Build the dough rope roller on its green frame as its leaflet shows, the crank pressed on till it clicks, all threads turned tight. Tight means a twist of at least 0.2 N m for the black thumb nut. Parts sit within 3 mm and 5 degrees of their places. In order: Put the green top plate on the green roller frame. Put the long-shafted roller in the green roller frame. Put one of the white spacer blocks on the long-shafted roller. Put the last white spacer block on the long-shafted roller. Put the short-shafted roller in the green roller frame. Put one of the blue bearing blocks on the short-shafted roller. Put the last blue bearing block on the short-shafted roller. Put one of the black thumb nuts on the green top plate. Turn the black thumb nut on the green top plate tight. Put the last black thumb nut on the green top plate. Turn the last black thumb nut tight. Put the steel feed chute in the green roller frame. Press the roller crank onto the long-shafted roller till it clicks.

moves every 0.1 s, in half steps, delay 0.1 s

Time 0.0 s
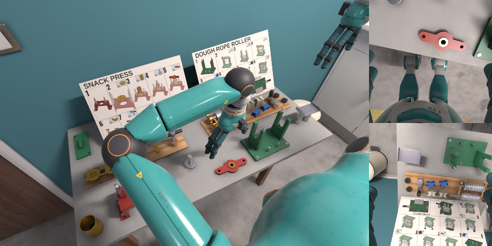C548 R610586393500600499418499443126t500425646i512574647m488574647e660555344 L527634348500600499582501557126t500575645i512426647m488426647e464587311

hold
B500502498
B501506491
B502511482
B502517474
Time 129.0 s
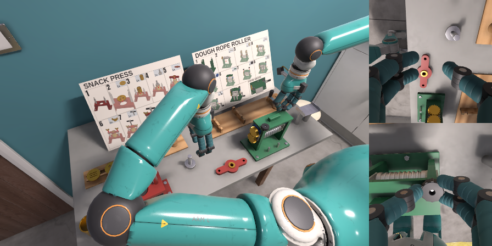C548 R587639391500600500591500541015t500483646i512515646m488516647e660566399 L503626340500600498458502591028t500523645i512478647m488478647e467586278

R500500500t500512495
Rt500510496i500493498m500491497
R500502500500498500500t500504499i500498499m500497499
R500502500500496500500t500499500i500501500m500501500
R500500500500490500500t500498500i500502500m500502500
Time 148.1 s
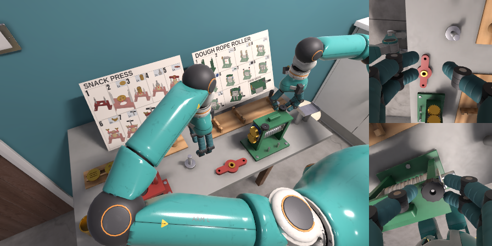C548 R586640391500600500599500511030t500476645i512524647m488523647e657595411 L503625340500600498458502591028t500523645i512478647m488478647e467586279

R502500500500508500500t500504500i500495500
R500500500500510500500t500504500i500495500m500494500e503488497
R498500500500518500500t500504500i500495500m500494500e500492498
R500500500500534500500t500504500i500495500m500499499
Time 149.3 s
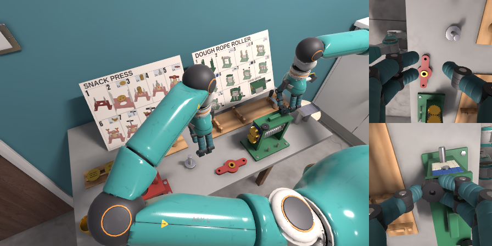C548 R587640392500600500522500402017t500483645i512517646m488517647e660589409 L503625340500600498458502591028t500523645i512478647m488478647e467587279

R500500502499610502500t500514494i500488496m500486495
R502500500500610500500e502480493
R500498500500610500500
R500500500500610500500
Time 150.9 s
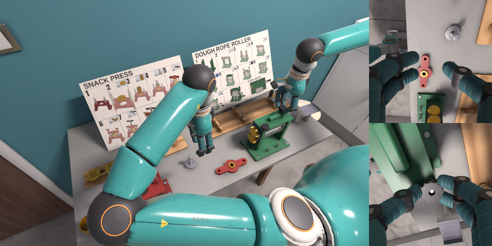C548 R587640391500600500496500600016t500483645i512516646m488516647e661574402 L503626340500600498458502591028t500523645i512478647m488478647e467587279

R498500500500610500500e498480490
R498500500500610500500
R498500500500610500500
R498500500500602500500e499480488
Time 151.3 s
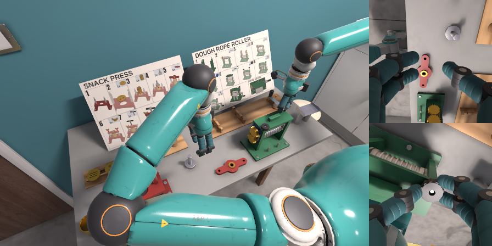C548 R587640391501600500571500570016t500483645i512516646m488516647e660570400 L503625340500600498458502591028t500523645i512478647m488478647e467586279

R500498500500564502500
Rt500512495i500491496m500489496
R500500498500504500500t500510496i500492497m500490497
Rt500509497m500491497
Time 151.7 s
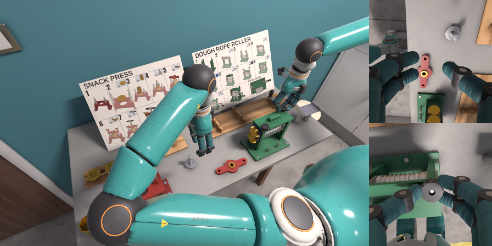C548 R587640391500600500592500538016t500483645i512516646m488516647e660567399 L503625340500600498458502591028t500523645i512478647m488478647e467587279

Ri500492497
Rt500508498i500493498m500493498
R500500498500498500500t500503499i500498499m500497499
R500500498500494500500t500499500i500501500m500501500
R500500498500488500500t500498500i500502500m500502500
R500500500500478500500t500497500i500503500m500503500
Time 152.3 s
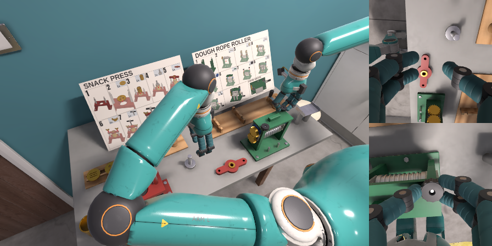C548 R587640391500600500592500539019t500482645i512518647m488517647e660567399 L503625340500600498458502591028t500523645i512478647m488478647e467587279

R500500500500444500500t500496500i500503500m500504500
R502500500500408500500t500496500i500504500m500506500e502516510
R502500500500392500500t500497500m500506499
R502500500502388500500t500498500m500503499
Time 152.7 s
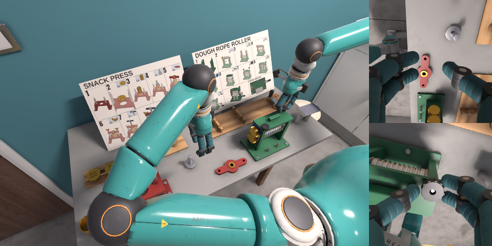C548 R587640391500600500568500573026t500478645i512521647m488521647e660569400 L503625340500600498458502591028t500523645i512478647m488478647e467586279

R502500500502388500500e502518510
R502500500500388500500m500499500
R502500501500388498500
R502502501501388498500e500516508
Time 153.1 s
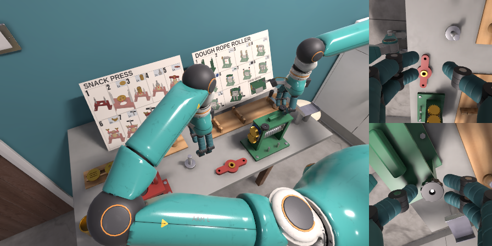C548 R587640391500600500490500600031t500476645i512523647m488524646e661574403 L503625340500600498458502591028t500523645i512478647m488478647e467586278

R500500502502388500500
R502500501500388500500
R502500501500388500500e501516506
R500500502502388500500
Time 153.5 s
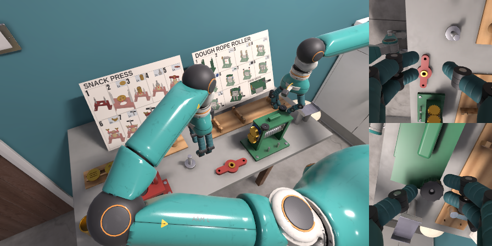C548 R588640391500600500419500559030t500476645i512523647m488523646e661578405 L503625340500600498458502591028t500523645i512478647m488478647e467586278

R500500502502388500500
R500500502500390498500e498516507
R499500502500388498500
R499500502502388500500
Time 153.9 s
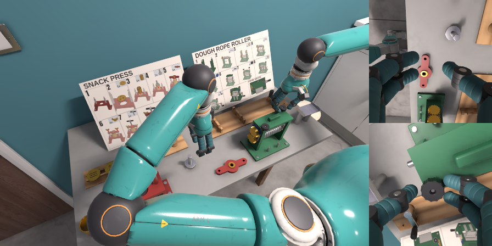C548 R588640391500600500402500479030t500476645i512523647m488523646e662582406 L503625340500600498458502591028t500523645i512478647m488478647e467586279

R498502500502388500500e498516507
R498500500502388500500
R498500500500390500500
R498500500500388500500e495516505
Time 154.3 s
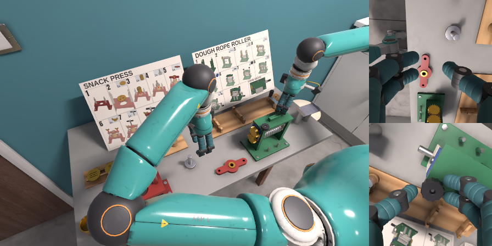C548 R587640392500600500451500413030t500476645i512523647m488523646e661585408 L503625340500600498458502591028t500523645i512478647m488478647e467586278

R498502500502388500500
R498500500502388500500
R498500499501388498500e493516506
R498500499502388500500
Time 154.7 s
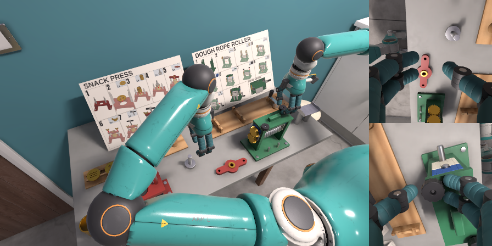C548 R587640392500600500533500406030t500476645i512523647m488523646e660590409 L503625340500600498458502591028t500523645i512478647m488478647e467586278

R500500498502388500500e495512503
R500500498500388500500
R500500498500388500500
R500500498502396500500e493516504
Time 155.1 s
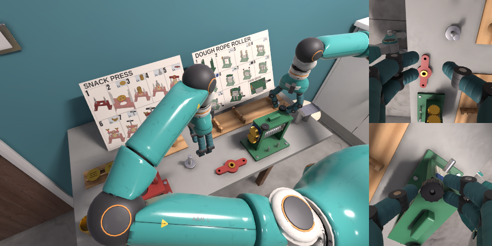C548 R587640391500600500593500462030t500476645i512523647m488523646e659593410 L503625340500600498458502591028t500523645i512478647m488478647e467586279

R500500498502434500500
R500500500
hold
hold
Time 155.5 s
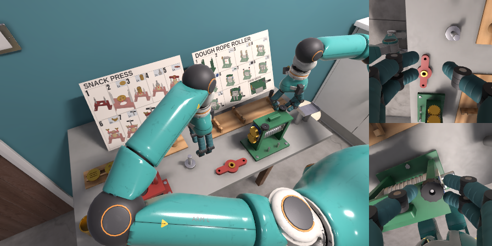C548 R587640391500600500599500511030t500476645i512523647m488523646e658595411 L503625340500600498458502591028t500523645i512478647m488478647e467587279

R500500500500502500500t500505500i500495500m500496500
R500500500500504500500
R500500500500508500500i500495500m500496500
R500500500500512500500t500505500i500495500m500496500
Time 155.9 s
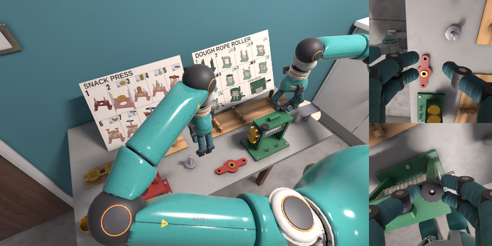C548 R587640391500600500600500509023t500480645i512519647m488520646e658595411 L503625340500600498458502591028t500523645i512478647m488478647e467587279

R500500500500520500500i500495500m500496500
R500500500500532500500t500499500i500494500m500501500
R500500502498564500500t500505498i500496498m500496498e505488497
R500500502498594500500t500515494i500490496m500488496
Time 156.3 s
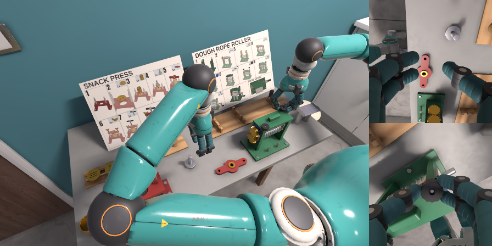C548 R587640391500600500599500488020t500481646i512516647m488520647e658595410 L503625340500600498458502591028t500523645i512478647m488478647e467587279

R500500500500606500500t500523489i500484492m500481493e503482495
R500500500500608500500t500520491i500485494m500483494
R500498500499610502500t500520490i500485493e509480494
R500498500499610502500t500522489i500483493m500481493
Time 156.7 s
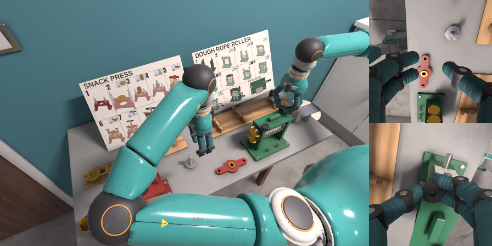C548 R587640392500600500560500420015t500484645i512514646m488518646e659591409 L503625340500600498458502591028t500523645i512478647m488478647e467587279

R500498500500610500500
R500498500500610500500e502480493
R498498500500610502500
R498498500500610502500
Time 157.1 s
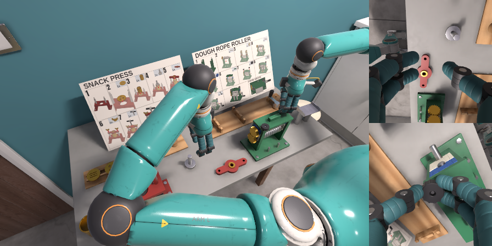C548 R588640392500600500482500402015t500484644i512514646m488518646e660587408 L503626340500600498458502591028t500523645i512478647m488478647e467587279

R498498500499610502500e502482493
R498498500498610500500
R498498500500610500500
R498498500500610500500e504480493
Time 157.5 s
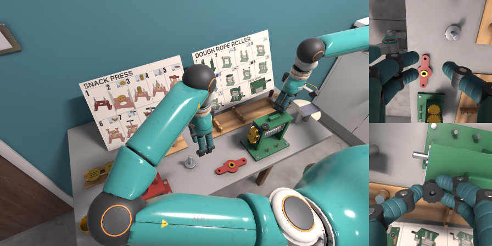C548 R588640391500600500415500447015t500484644i512514646m488517646e661584407 L503625340500600498458502591028t500523645i512478647m488478647e467586279

R499498502500610502500
R499498502500610502500
R499498502500612500500e500480492
R499498502500610500500
